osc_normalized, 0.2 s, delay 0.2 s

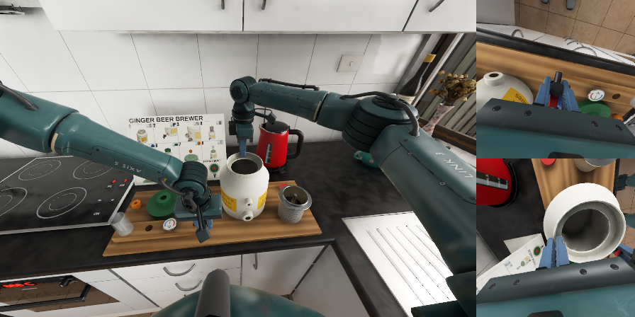R 567 -75 215, 2 0 -100, -100 0 -2, 5. L 376 61 96, 10 1 -99, 2 100 1, 21. Base. Camera 111 -10 536, 79 -9 -61, -11 -99 0

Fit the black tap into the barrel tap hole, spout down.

[0.000, 0.000, 0.000, 0.000, 0.000, 0.000, 1.00, -0.043, -0.087, -0.024, -0.003, -0.299, -0.010, 0.86, 0.000, 0.000, 0.000]
